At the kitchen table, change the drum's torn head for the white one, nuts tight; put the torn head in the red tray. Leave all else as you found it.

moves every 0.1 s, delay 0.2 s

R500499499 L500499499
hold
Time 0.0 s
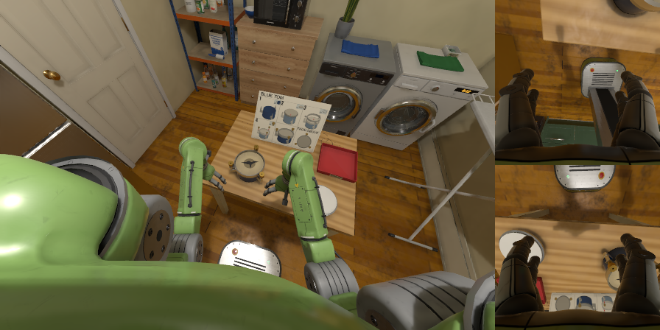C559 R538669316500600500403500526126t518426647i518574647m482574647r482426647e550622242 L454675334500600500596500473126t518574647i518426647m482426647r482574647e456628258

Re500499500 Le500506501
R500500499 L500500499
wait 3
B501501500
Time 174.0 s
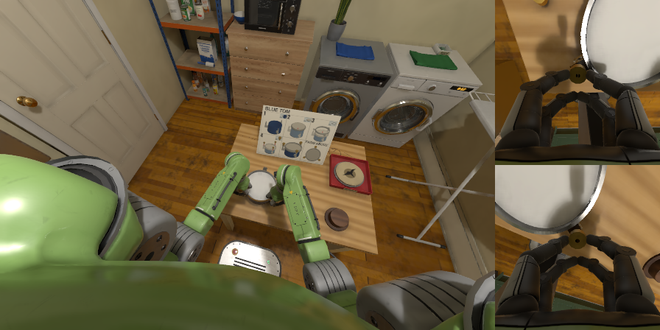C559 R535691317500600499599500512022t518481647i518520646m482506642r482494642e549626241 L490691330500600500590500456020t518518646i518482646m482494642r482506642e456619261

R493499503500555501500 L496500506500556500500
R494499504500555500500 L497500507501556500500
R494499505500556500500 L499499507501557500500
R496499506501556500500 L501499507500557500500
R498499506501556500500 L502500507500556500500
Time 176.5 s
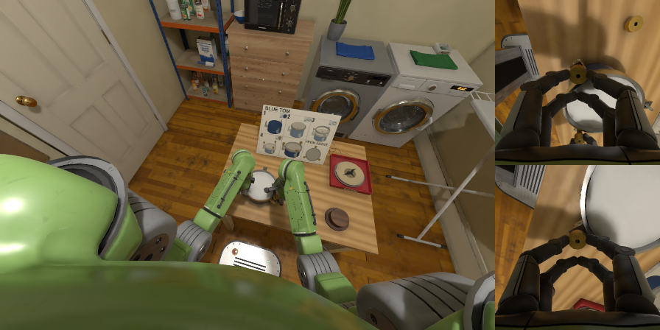C559 R539691322501600500479500598020t518482646i518519647m482506643r482494642e549638246 L496691332500600500539500592020t519519646i518482646m482494642r482506642e458632265

hold
hold
R500499499t500507498i500489497m500496499r500504499 L500499499t500493498i500510497m500503499r500497499
R500498499t500501500i500499500m500499500r500501500 L500498499t501500500i500501500m500501500r500499500
Rt500499500i500501500m500501500r500499500 L500498499t500501500i500499500m500499500r500501500
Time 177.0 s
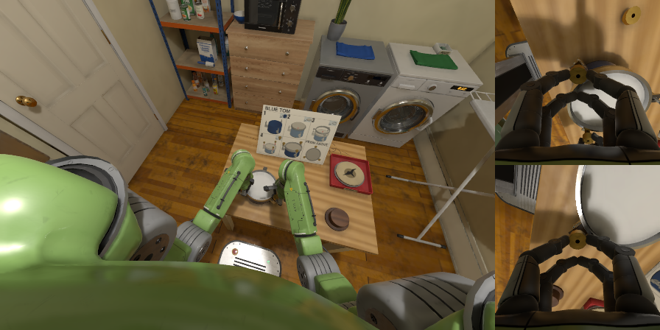C559 R539691322501600500484500599020t518482646i518519647m482506643r482494642e549638245 L496691332500600500544500590020t519519646i518482646m482494642r482506642e458632264

R500497499t500499500i500501500m500502500r500498500 L500497499t500501500i500499500m500498500r500502500
R500492499t500498499i500501499m500502499r500498499 L500492499t499501500i500498500m500498500r500502500
R502486499t500497500i500502500m500503500r500497500 L500486500500498500500t500502500i500497500m500497500r500503500
R508479500t500491500i500508499m500514502r500486502 L500481502500492500500t499506500i500495500m500488502r500511502
R515476501t500486500i500513499m500522503r500479503 L500481505500484500500t500504500m500486503r500513503
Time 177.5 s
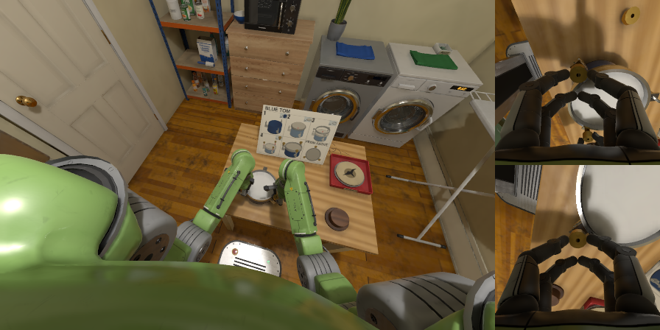C559 R539689322501600500484500599025t518480646i518521647m482508643r482491643e549637246 L496689331500600500544500590025t519521647i518480647m482492643r482509643e458631265

R529478503t500483500i500516500m500526503r500475503 L499487510500471500500t500501500m500488503r500512503
R541482505t500484500i500516500m500523502r500477502 L499494515500458500500t500499500m500492502
R549484505t500491500m500515501 L498498518500449500500r500504501e506496514
R551485505m500508500r500491500 L496500520500445500500
R552485505i500502500m500504500 L493500519500443500500r500502501
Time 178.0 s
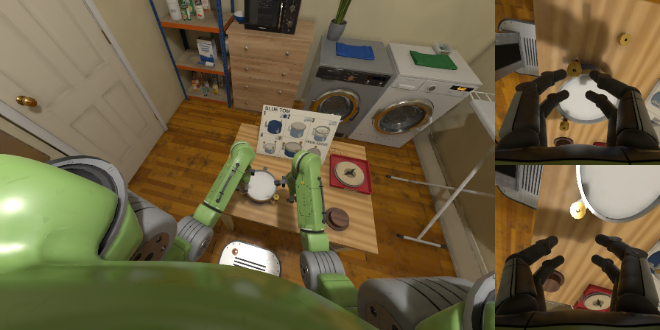C559 R554678324500600500484500599064t518459646i518540647m482537647r482463646e552633249 L495682337500600500495500600033t519525647i518476647m482477646r482523646e461628270

R551485505 L491500518500442500500
R546485504 L490500517501442500500
R540487503 L489502515501442500500
R529490503 L488504513500442500500
R519494502 L488506512500442500500
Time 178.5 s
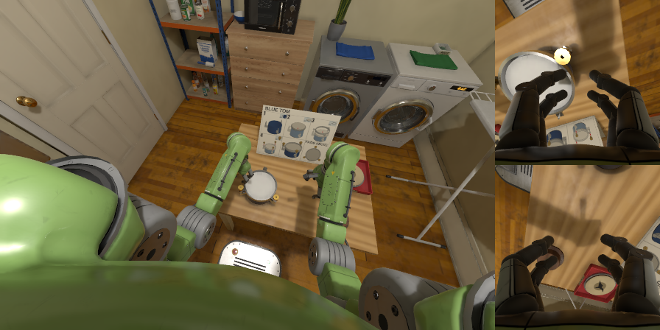C559 R580671326500600500484500599069t518457646i518543647m482543647r482457646e558629256 L491684347500600500410500545033t519525647i518475647m482476646r482525647e462624276

R509497500 L487508510500442501500
L488507508501442500500
R499499499500500500500 L489507506501442500500
L490507505501442500500e499499504
L491507504500442500500e499500504
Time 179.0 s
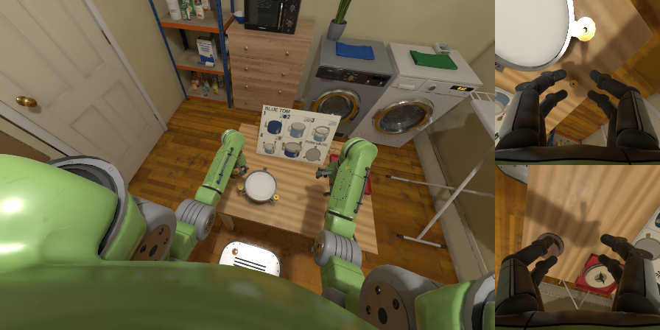C559 R587669327500600500484500599069t518457646i518543647m482543647r482457646e560627257 L485687353500600500418500443033t519525647i518475647m482476646r482525647e461621279

L493508503500442500500
L495508503500442500500
L497508502501442500500
L499508502501442500500
L501507503501442500500
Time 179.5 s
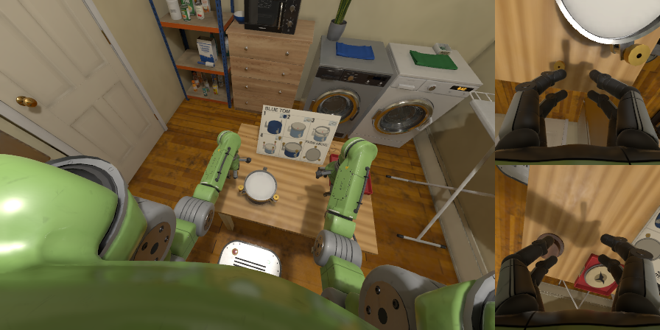C559 R587669327500600500484500599069t518457646i518543647m482543647r482457646e560627258 L481692355500600500511500401033t519525647i518475647m482476646r482525647e461620282

L502507505500442500500
L504508506500442500500
L504509507500443500500
L505510508501446500500
L504516508501455500500
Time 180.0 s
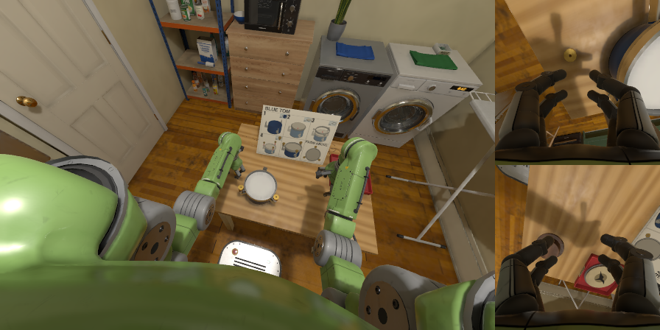C559 R587669327500600500484500599069t518457646i518543647m482543647r482457646e560627258 L483696358500600499592500461033t519525647i518475647m482476646r482525647e463617286

L503521506501466500500
L502519504501477500500
L501514502501487500500
L500507500501494500500
hold
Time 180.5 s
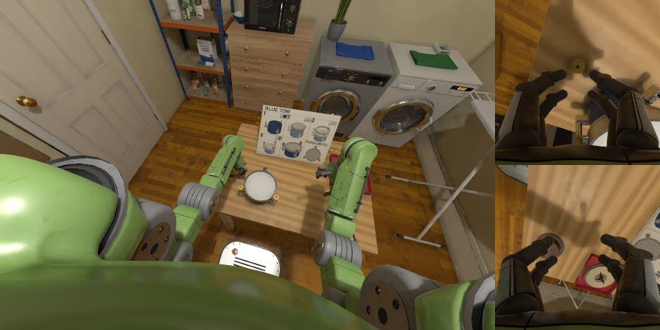C559 R587669327500600500484500599069t518457646i518543647m482543647r482457646e560627257 L484706362500600500597500526033t519525647i518475647m482476646r482525647e464618292

hold
hold
L499505499500504499500
L499511499499508499500
L499512499
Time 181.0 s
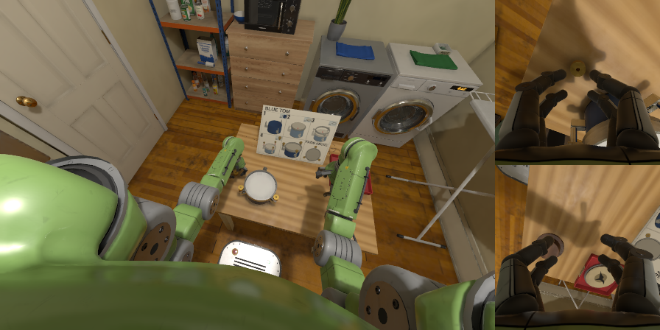C559 R587669327500600500484500599069t518457646i518543647m482543647r482457646e560627258 L484707362500600501596500528033t519525647i518475647m482476646r482525647e464619292

L499509500500502500500
L499507499
L500505499
L500503499
hold
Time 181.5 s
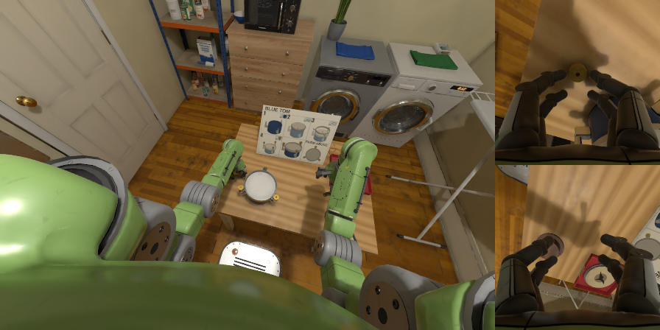C559 R587669327500600500484500599069t518457646i518543647m482543647r482457646e560627257 L484713362500600499598500522033t519525647i518475647m482476646r482525647e465620293

hold
hold
Lt500494500i500506500m500504501r500495500
hold
L499500499t500494500i500506500m500505500r500495500
Lt500495500i500505500m500506500r500495500
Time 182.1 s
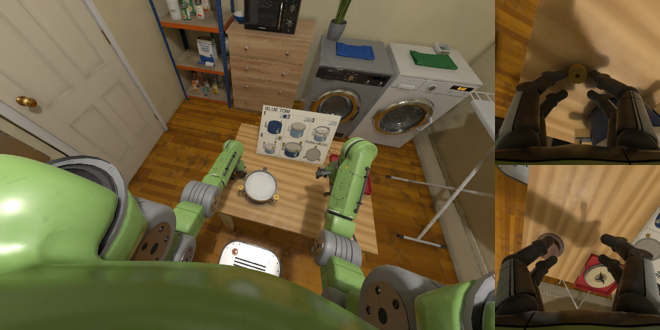C559 R587669327500600500484500599069t518457646i518543647m482543647r482457646e560627258 L484713362500600500598500522025t519520647i518479647m482478647r482522647e465620294

Lt500496498i500506498m500505498r500495498
Lt500491496i500513495m500511496r500489496
Lt500486494i500520491m500516493r500484493
Li500520492m500515494r500485494
Lt500485495i500521492m500510496r500490496
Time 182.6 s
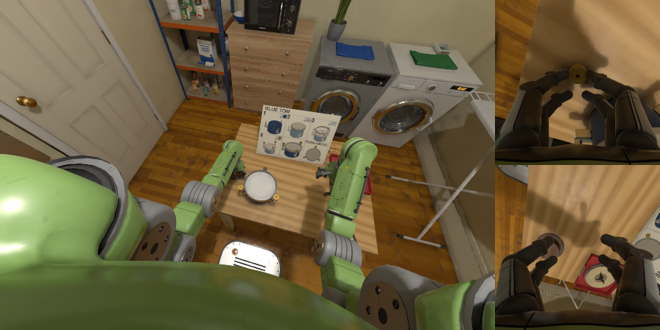C559 R587669327500600500484500599069t518457646i518543647m482543647r482457646e560627258 L484713362500600500598500522021t519518646i518482646m482490643r482510643e465620294

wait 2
Lt500485494
L500495499
L500489499t500487494i500520492m500505498r500495498e499500496
Re500496500 L501478499501501500500t500487495i500519493m500504499r500496499e499502498
L504466498
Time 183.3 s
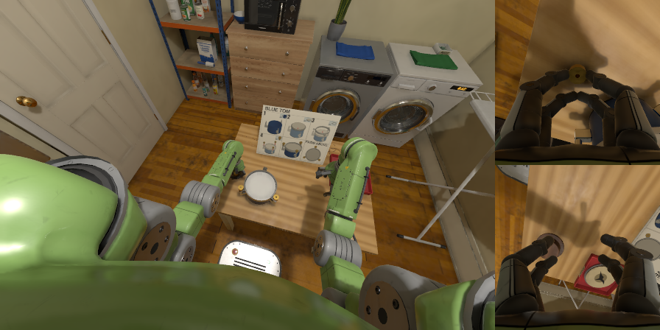C559 R587669327500600500484500599069t518457646i518543647m482543647r482457646e560627257 L484712362500600500598500522020t519518647i518481647m482494642r482506642e464620293

L510457497500503500500t500486495i500520492m500505498r500495498
L517453496499505500500t500487495
L527455496499507500500i500519493m500504498r500496498
L537464495500509500500t500488496i500517494m500503499r500497499
L546475494500511500500t500489496r500498499
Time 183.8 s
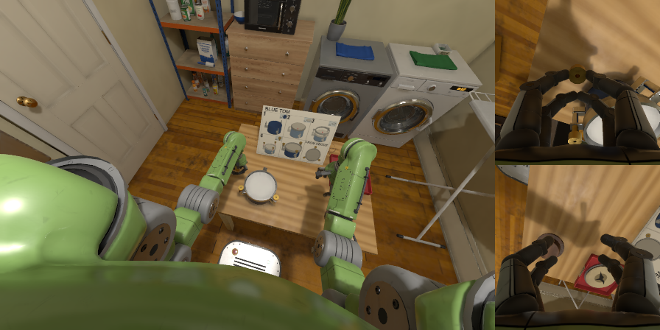C559 R587669327500600500484500599069t518457646i518543647m482543647r482457646e560627258 L490693361500600501599499517020t519518647i518481647m482494643r482506642e466615289

L551484493499512500500m500502499
L550492493499513500500i500516494r500499499
L545496494500512500500t500490496i500515494m500501499
L536499494500509500500
L525500495500506499500t500489496i500516494m500502499r500498499
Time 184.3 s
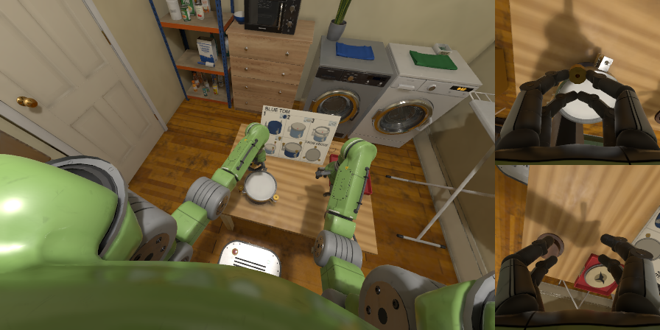C559 R587669327500600500484500599069t518457646i518543647m482543647r482457646e560627257 L514683358500600500600500495021t519518647i518481647m482494643r482507643e476610293

L513500497500503499500t500487495i500518493m500504498r500495498
Lt500485494i500520492m500506497r500494497
L500499500
hold
hold
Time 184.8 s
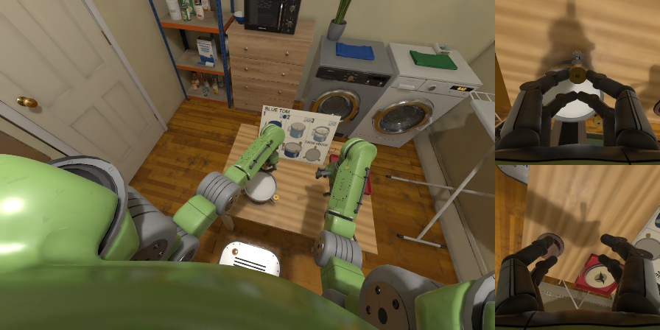C559 R587669327500600500484500599069t518457646i518543647m482543647r482457646e560627257 L523684357500600500599500488020t519518647i518482646m482494642r482506642e479610294

hold
L500501502
L500503505
L499504505
L499504504
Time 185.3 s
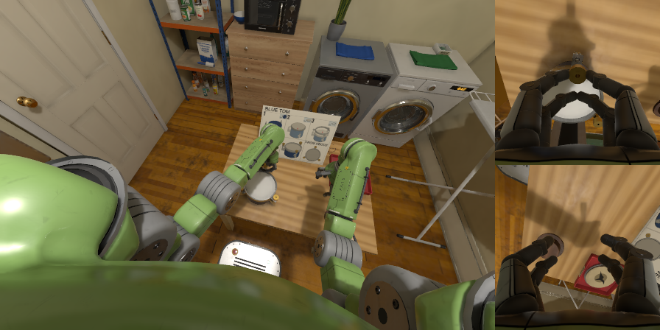C559 R587669327500600500484500599069t518457646i518543647m482543647r482457646e560627257 L524684358500600500599500488020t519518647i518482646m482494642r482506642e480610295

L500505503
L500504502501501499500
L499504499
L499504499
L499504499
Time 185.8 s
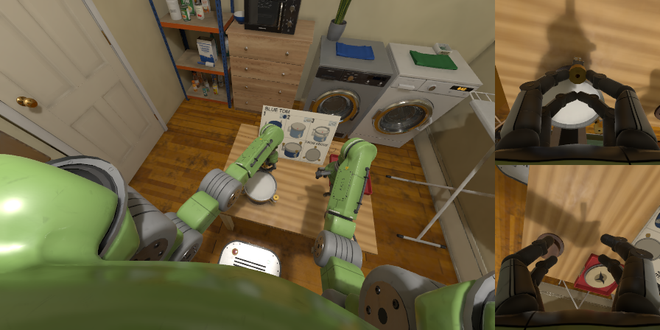C559 R587669327500600500484500599069t518457646i518543647m482543647r482457646e560627257 L524687360501600501599500487020t519518647i518482646m482494642r482506642e480610296

L500504499
L500503499
hold
hold
hold
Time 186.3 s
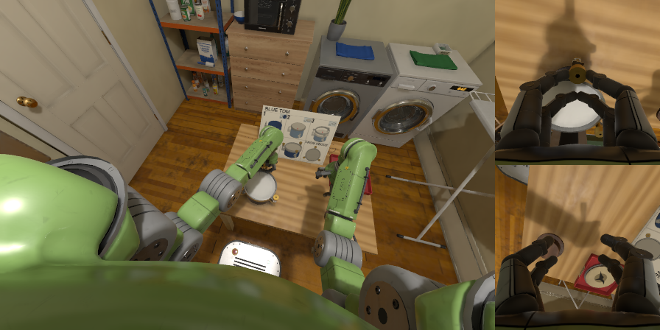C559 R587669327500600500484500599069t518457646i518543647m482543647r482457646e560627257 L524689360501600501599500487020t519518647i518481646m482494642r482506642e481611297

hold
L499502499
L499504499
L499504499
L499503500500502500500
L497502500500514500500
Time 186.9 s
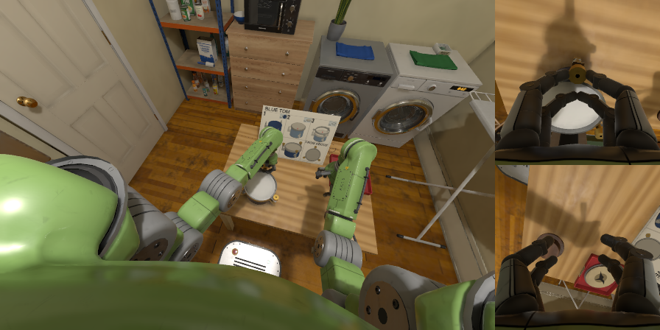C559 R587669327500600500484500599069t518457646i518543647m482543647r482457646e560627257 L524691360501600501599499487020t519518647i518481646m482494642r482506642e481612297

L495500500500528500500
L493500501500542500500
L493500503500552500500
L493500505500557500500
L494500506500558500500
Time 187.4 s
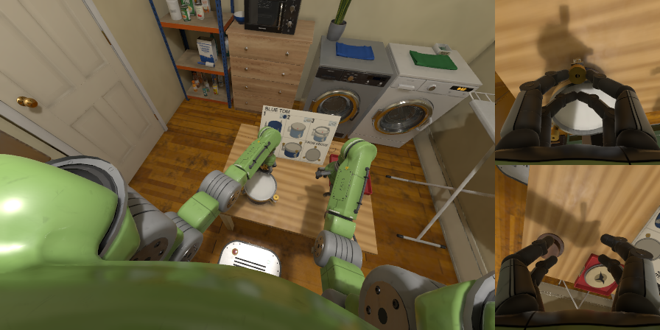C559 R587669327500600500484500599069t518457646i518543647m482543647r482457646e560627257 L521691361501600500576500435020t519518646i518481646m482494642r482506642e480613297

L496500507500558500500
L498500507500557500500
L500500507500557500500e503505508
L501500507500558500500
L503499506500558500500
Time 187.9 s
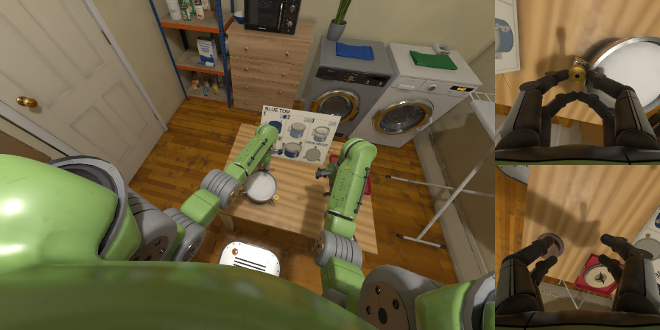C559 R587669327500600500484500599069t518457646i518543647m482543647r482457646e560627257 L520691365501600499481500402020t519518646i518481646m482494642r482506642e480615300

L505500505500558500500
L506500504500558500500
L507499502500557500500
L508500500501557500500
L508500499501558500500
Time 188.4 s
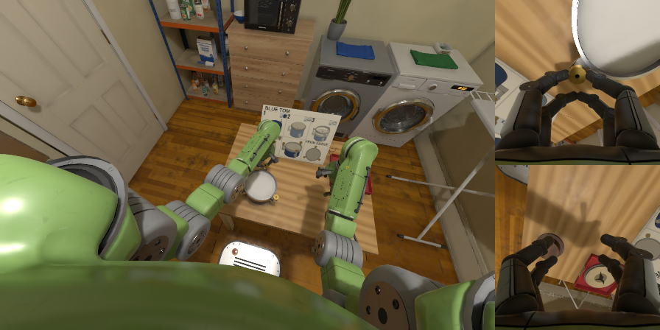C559 R587668327500600500484500599069t518457646i518543647m482543647r482457646e560626257 L523690368500600499405500468020t519517646i518481647m482494642r482506642e483615304

L508499497500558500500
L508500495500558500500
L507500494500558500500
L506499492500557500500i500521491m500507497r500494497
L504500491500557500500
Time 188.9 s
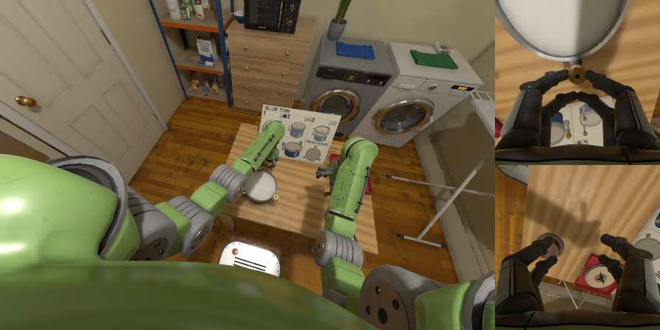C559 R587668327500600500484500599069t518457646i518543647m482543647r482457646e559626257 L527690368499600500426500567020t519518646i518481646m482494642r482506642e485617304

L502500490500558500500
L500499490500558500500
L499499490500557500500
L497500490500557500500
L495499491500556500500
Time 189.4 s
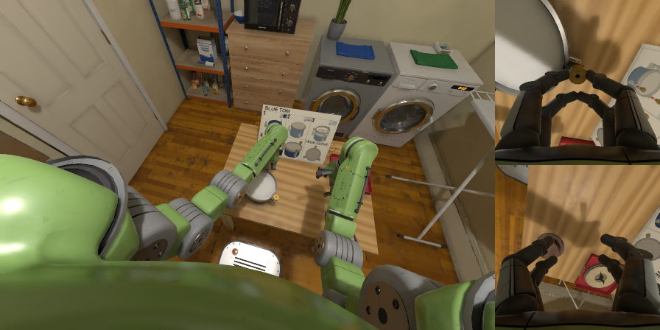C559 R587668327500600500484500599069t518457646i518543647m482543647r482457646e559626257 L528690363499600500521500598020t519518646i518481646m482494642r482506642e484621300

L495499493500548500500
L495499495500537500500
L497499497500521500500
hold
L499499499
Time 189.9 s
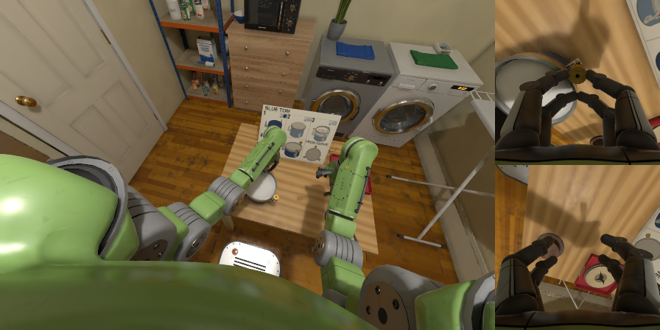C559 R587668327500600500484500599069t518457646i518543647m482543647r482457646e560626257 L527690361500600501583500556020t519518646i518482646m482494642r482506642e482624297

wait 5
L498499499
hold
hold
L499499499500499500500t500489496i500516495m500505498r500495498
L499499499500497500500t500496499i500506499m500502500r500498500
L500499499500493500500t500501500i500499500m500499500r500501500
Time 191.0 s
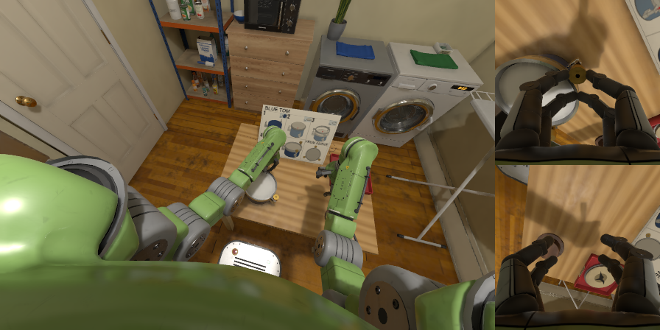C559 R587668327500600500484500599069t518457646i518543647m482543647r482457646e559626257 L527690361500600501583500556020t519518647i518482646m482494642r482506642e482624297

L500500500500487500500t500501500m500499500r500501500
L502500502500476500500t500501500i500498500m500498500r500502500
L503499504500464500500t500502500i500497500m500498500r500502500
L503499505500453500500t500505499i500494500m500492501r500508501
L502499507500446500500t500506499m500487502r500512502
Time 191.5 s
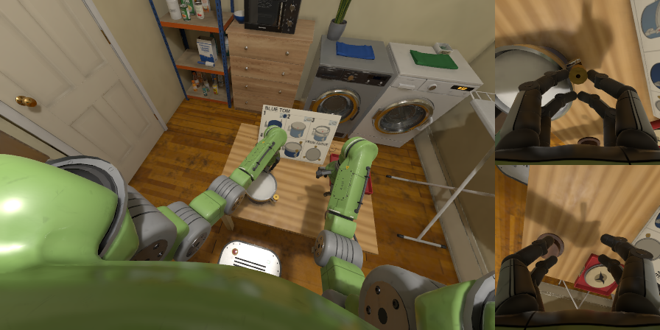C559 R587668327500600500484500599069t518457646i518543647m482543647r482457646e560626257 L528690362499600500558500581026t519521647i518479647m482492643r482509642e483622299

L500499508500444499500t500504499i500497500m500487503r500512503
L498499508500443499500t499500500m500490503r500509503
L497498507500442500500t500499500r500506502
L496498507500442500500m500497501
L494499506500443500500
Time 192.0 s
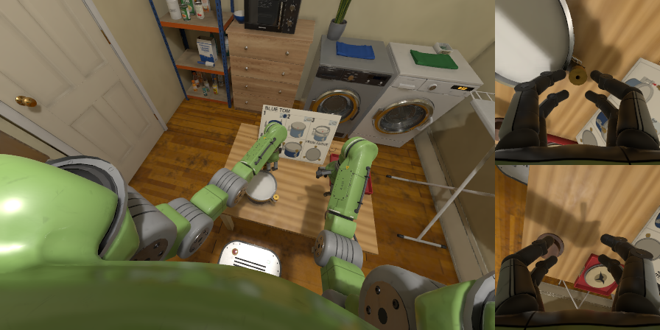C559 R587668327500600500484500599069t518457646i518543647m482543647r482457646e560626257 L528690366500600500461500592035t518526646i518475647m482477646r482523646e485618303

L493499505500443500500
L491499503500443500500m500499500r500501500
L490499501500443500500
L491499499500443500500
L491500498500442500500
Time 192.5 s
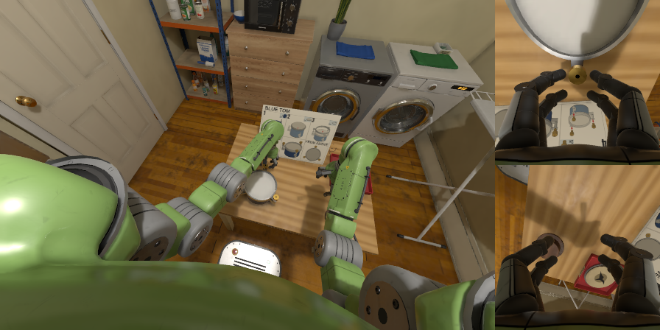C559 R587668327500600500484500599069t518457646i518543647m482543647r482457646e560626257 L524690369500600499401500511035t519526646i518475647m482475646r482524646e483614304

L491499496500442500500
L491499494500443500500
L493499493500443500500
L495499492500443500500
L496500491500443500500
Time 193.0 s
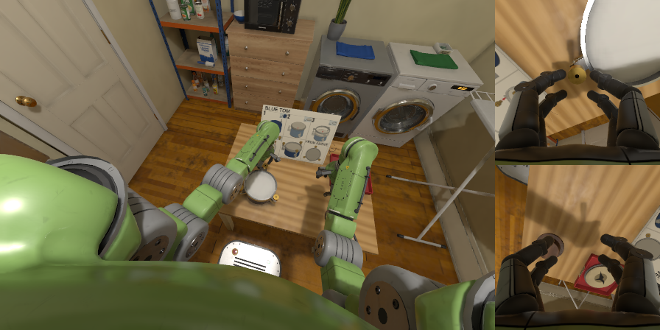C559 R587668327500600500484500599069t518457646i518543647m482543647r482457646e560626257 L520690367501600500442500419035t519526646i518475647m482475646r482525646e481613302

L498500490500443500500
L500499490500443500500
L502499491499442500500
L503499492499442500500
L505499492500443500500
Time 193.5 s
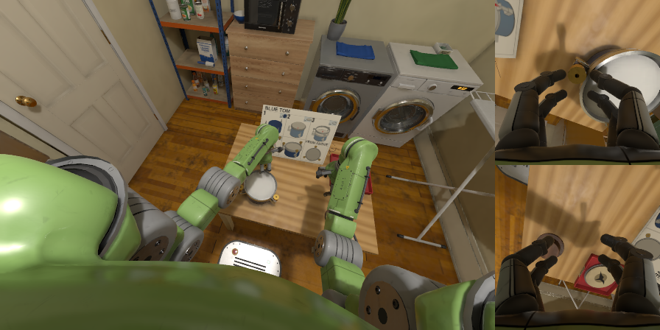C559 R587668327500600500484500599069t518457646i518543647m482543647r482457646e560626257 L520690363501600500542500409035t519526646i518475647m482475646r482525646e480610299

L506499493500443500500
L507499495500444500500
L506499497500452500500
L505499499500463500500
L503499499500479500500
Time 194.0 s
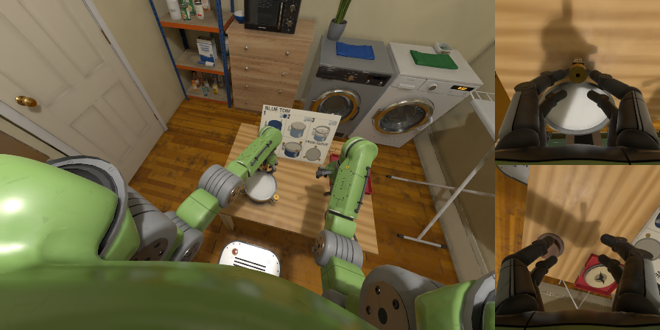C559 R587668327500600500484500599069t518457646i518543647m482543647r482457646e560626257 L524690360500600500599500486035t519526646i518475647m482475646r482525646e481606298

L501499499500493500500
hold
hold
Lt500495500i500505500m500505500r500496500
L499500499500501500500t500490500e500504501
Re501500502 Lt500496500i500505500r500496500e499507500
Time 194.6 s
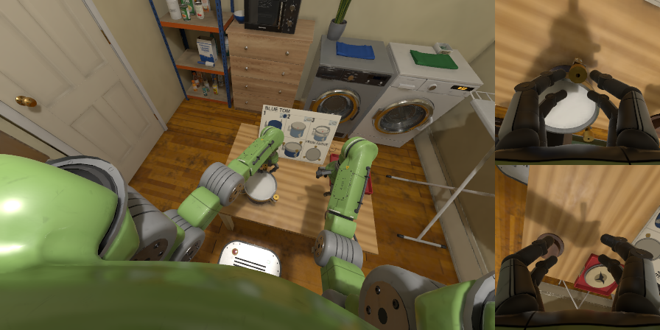C559 R587668327500600500484500599069t518457646i518543647m482543647r482457646e560626257 L524690360500600500600500505033t519525646i518475647m482476646r482524646e482605299

L498500499500501500500t500496500i500505500m500505500r500496500
Re500498501 L498499499500501500500t500501500i500505500m500505500r500496500e500505500
L498499500500504500500i500501500r500496500
L497500500500515500500t500496499i500505498m500504499r500497499
L495499500500528500500t500490497i500512495m500510496r500490496
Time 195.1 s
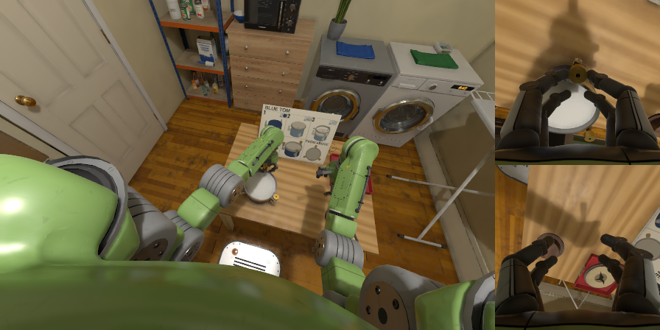C559 R587667327500600500484500599069t518457646i518543647m482543647r482457646e560625257 L524689360500600500600500502024t519521647i518481647m482483646r482518646e482607298

L493500501500542500500t500485495i500520492m500516493r500484493
L492499502500552500500t500486494i500520492m500514493
L492499504500556500500t500485494i500521492m500510496r500490496
L493499505500556499500m500507497
L495499506500557499500
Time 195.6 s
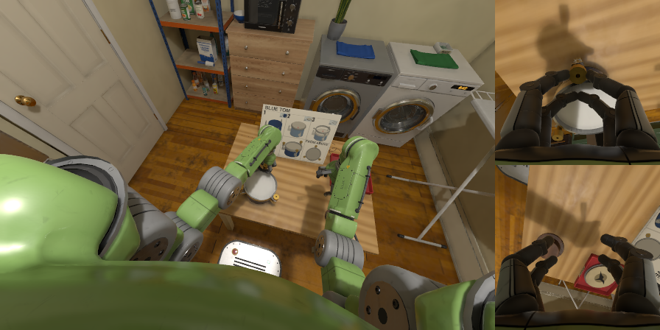C559 R587667327500600500484500599069t518457646i518543647m482543647r482457646e560625257 L521689361500600500573500431020t519518646i518482646m482495642r482507642e480609298

L496499507501557500500
L498499508501557500500
L500499508500556500500
L502499507500557500500
L503499506500557500500
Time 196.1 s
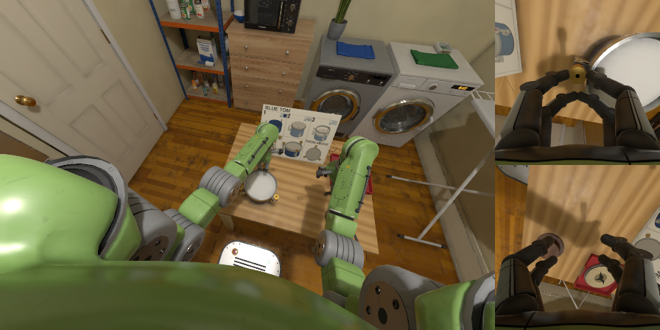C559 R587667327500600500484500599069t518457646i518543647m482543647r482457646e560625257 L520689365500600500477500403020t519518646i518482646m482495642r482506642e480612301

L505499505500557500500
L506499504500557500500
L507499502500557499500
L507499501500557499500
L507499499501556500500
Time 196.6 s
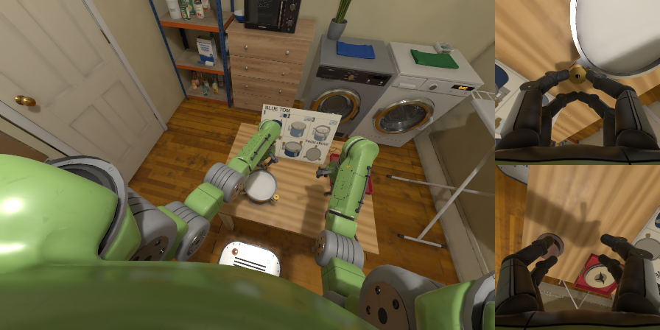C559 R587667327500600500484500599069t518457646i518543647m482543647r482457646e560625257 L523689369500600499404500471020t519518646i518482646m482495642r482506642e483613304

L508499497501557500500
L507499495500557500500
L506499494500557500500
L505499492500557500500
L503499491500557500500
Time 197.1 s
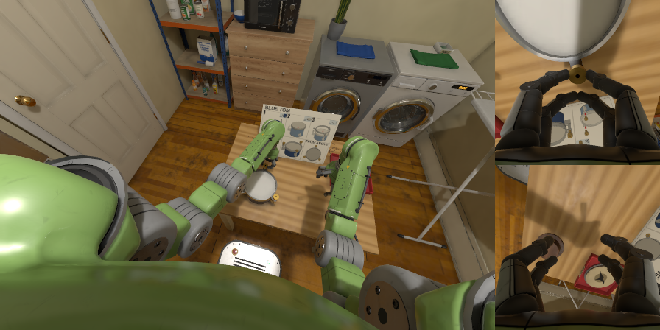C559 R587667327500600500484500599069t518457646i518543647m482543647r482457646e559625257 L527689368500600500426500568020t519518646i518482646m482495642r482506642e484615304

L502499490500557500500
L500499490500557500500
L498499490500557500500
L496499490500555500500
L496500492500547500500
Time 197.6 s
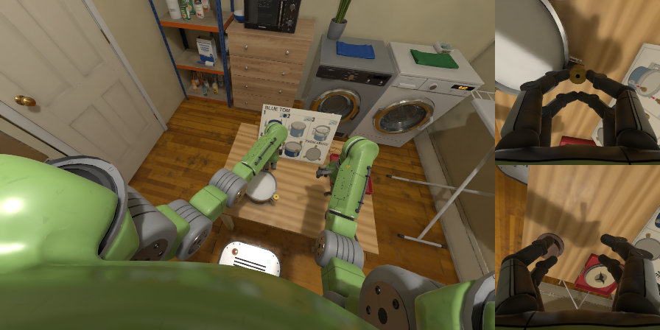C559 R587667327500600500484500599069t518457646i518543647m482543647r482457646e559625257 L528689363500600500522500598020t519518646i518482646m482495642r482506642e484619300

L495500494500537500500
L496499496500521500500
hold
hold
hold
